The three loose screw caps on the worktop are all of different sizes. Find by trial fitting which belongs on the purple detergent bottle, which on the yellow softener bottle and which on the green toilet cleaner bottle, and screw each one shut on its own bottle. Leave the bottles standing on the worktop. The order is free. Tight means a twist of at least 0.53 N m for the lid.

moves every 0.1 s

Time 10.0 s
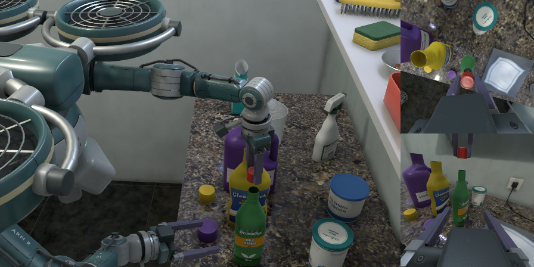C535 R508704430588526540542500409080e442657362 L535675451505600502531500405032e484622476

L500506500499500493500
L500510501498500489500
L499513501496500486500
L499515501496500485500
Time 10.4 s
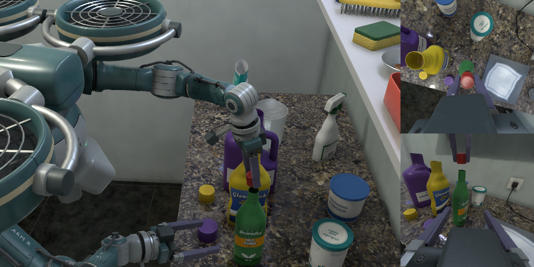C535 R508704430588526540542500409080e442657362 L535679451521598498531492405032e483627487

L499514500496500486500e490513530
L499511499497500491500
L500508499
L501506499
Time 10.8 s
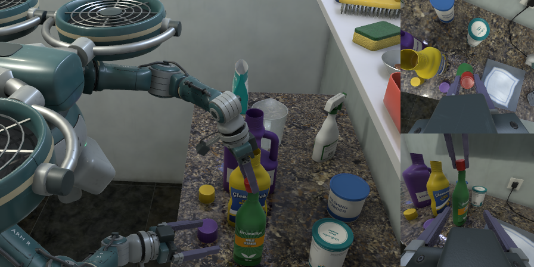C535 R508704430588526540542500409080e442657362 L535683451531595495530485406032e480631495

L503503499
L503502499
L503502499
L502502499501501501500
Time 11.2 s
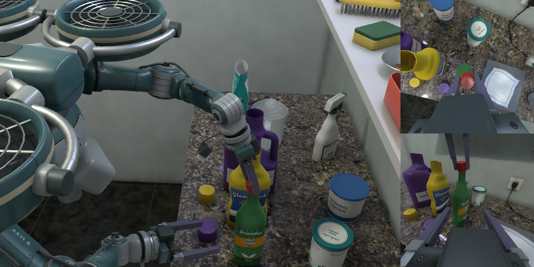C535 R508704430588526540542500409080e442657362 L536684451531595495530486406032e480632494

L502502500501500503500
L502501500502500507500
L501502500503500510500
L501502499503500512500
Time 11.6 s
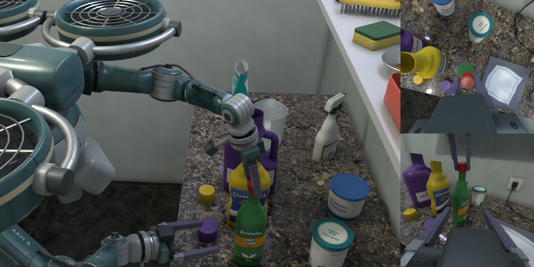C535 R508704430588526540542500409080e442657362 L537685451521598498531492405032e482630489

L500503500503500513500
L500503500503500512500
L499503500502500509500
L499502501501500505500
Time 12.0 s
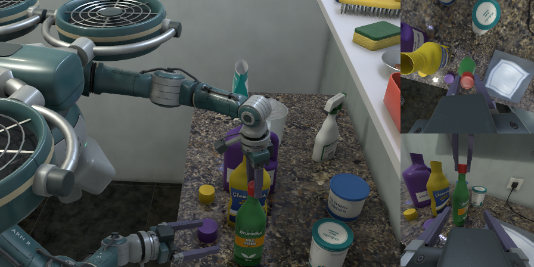C535 R508704430588526540542500409080e442657362 L536686450506600501531499405032e484627476

hold
hold
hold
L500503500
L500506500
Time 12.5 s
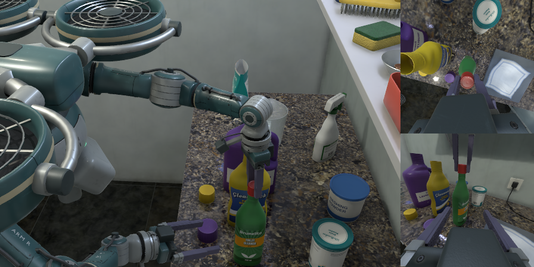C535 R508704430588526540542500409080e442657362 L536686451506600501531499405032e484627475

L500508500
L500508500
L499507500
L500505500500501500500
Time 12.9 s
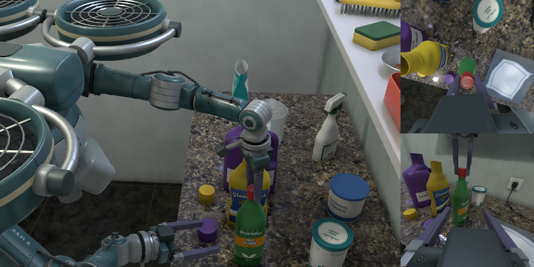C535 R508704430588526540542500409080e442657362 L536689451505600501531500405032e483628475

L500503500500507500500
L500503500500516500500
L500503500500527500500
L499503500500536500500
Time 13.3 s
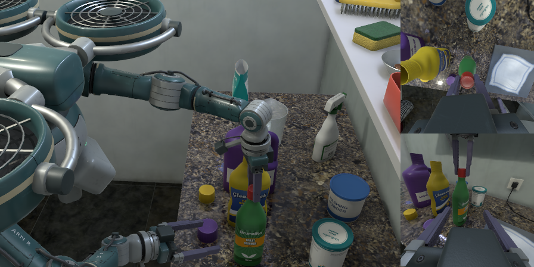C535 R508704430588526540542500409080e442657362 L536689451505600501513500401032e483628475

L499503500500540500500
L499503500500541500500
L499503499500541500500
L499503500500541500500
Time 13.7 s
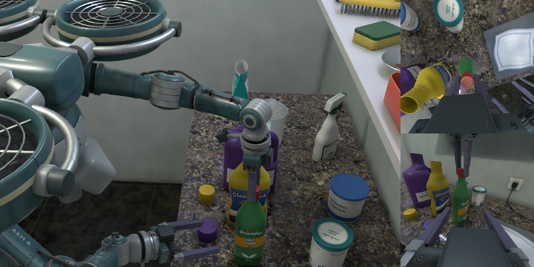C535 R508703430588526540542500409080e442657362 L536689450505600498461500408032e483628476

L499503500500535500500
L499503500500526500500
L499503500500515500500
hold
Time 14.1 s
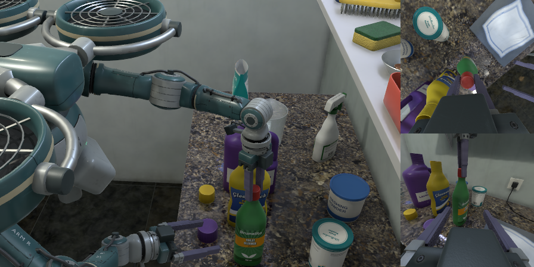C535 R509703430588526540542500409080e442657362 L536689450504600496430500428032e483628476

hold
hold
L499497499500499500500
L497492497500497500500
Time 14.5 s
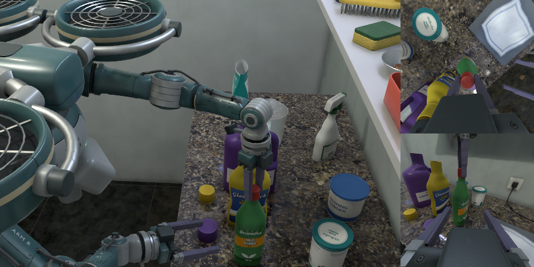C535 R508704430588526540542500409080e442657362 L536689450504600496430500428032e483628476

R502500501 L494487491500493500500
R506500502 L491485485500487500500e500495505
R514500505 L486490480500482500500e501496504
R521500508500499500500 L484494478500479500500e500501501
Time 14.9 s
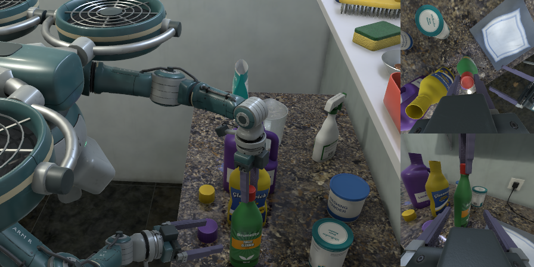C535 R512704431588526540542500409080e442656364 L532685444505600498444501417032e484627477

R529500512 L484497478499479500500e500504499
R532500514 L486498481499480500500
R534500516 L491499487499485501500
R533500514 L496499493500491501500
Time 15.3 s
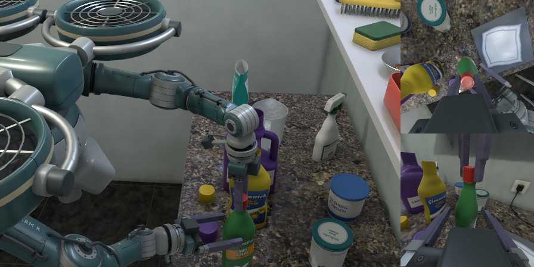C535 R524704436587526541543500410080e446656373 L527685438505600498465500406032e483628477

R527500512 L499498498500496500500
R519500508 L500498500
R509501505
hold
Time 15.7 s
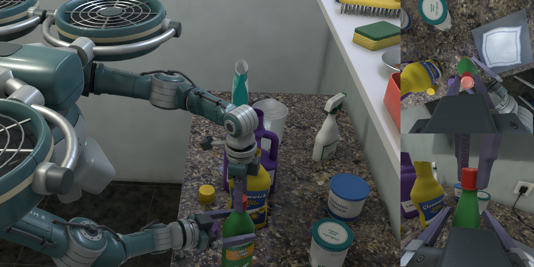C535 R530704439587526541543500410080e447655383 L527685438505600498467500406032e483628477

hold
hold
R501500499500500499460
R501500499500500499460
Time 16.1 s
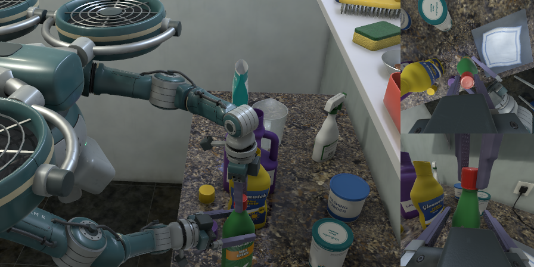C535 R531704439588526541543500409080e446655383 L527685437505600498467500406032e483628476

R500500500500500500460
hold
hold
hold
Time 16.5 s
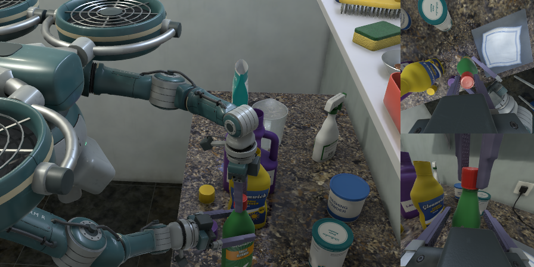C535 R530704439587526541543500409077e446655383 L527685437505600498467500406032e483628476

hold
R501499500500500500460
R501499500500500500460
R500499500500500500490
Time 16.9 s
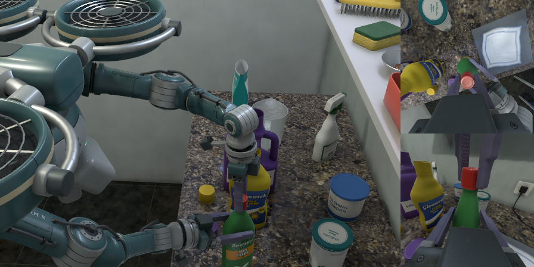C535 R531704439587526541543500410061e447655383 L527685437505600498467500406032e483628477

R500500500500500500490
R500500500500500500490
hold
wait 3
L501500500500500500516
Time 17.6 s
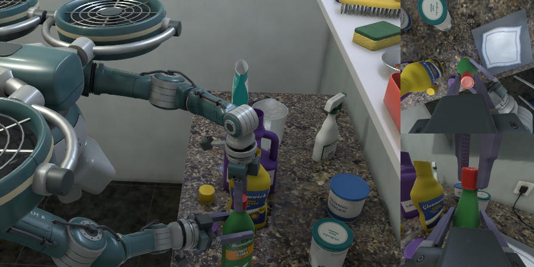C535 R530704439587526541543500410060e446655383 L527685438505600498467500406032e483628476

hold
hold
hold
hold
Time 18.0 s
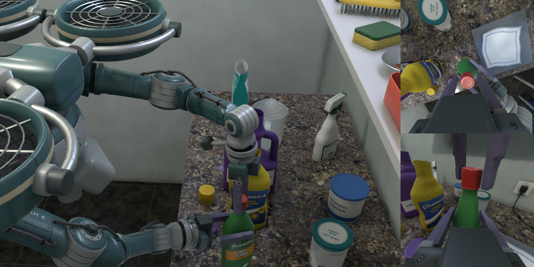C535 R530704439587526541543500410060e446655383 L527685437505600498467500406048e483628476

hold
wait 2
L500500500500495501500
R501499500 L500500500500485501500
L500500500500471502500
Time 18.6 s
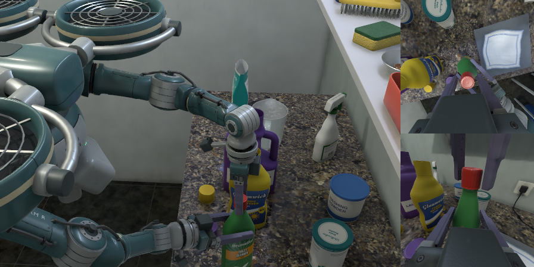C535 R531704439587526541543500409060e446655383 L527685438504600499479500402048e483628476

L500500500500457503500
L500501500500448503500
L499501500500443503500
L499501500499442502500
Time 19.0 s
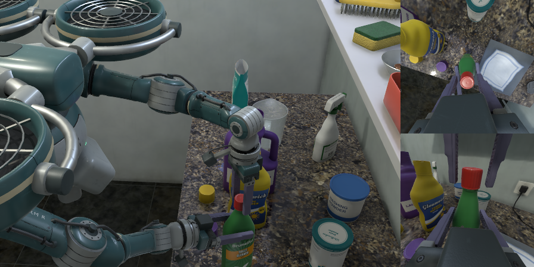C535 R531704439587526541543500410060e446655383 L527685438500600500546500411048e483629472

L500500500499442501500
L500500500500449500500e500499501
L500500500500460500500
L501500501500474500500
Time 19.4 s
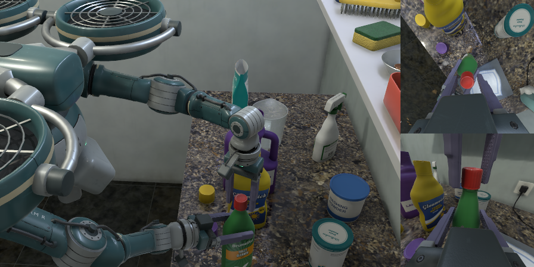C535 R530704439587526541543500410060e446655383 L527685438500600500589500455048e483629472

L500500500500487500500
hold
hold
hold
L501500500500501500460
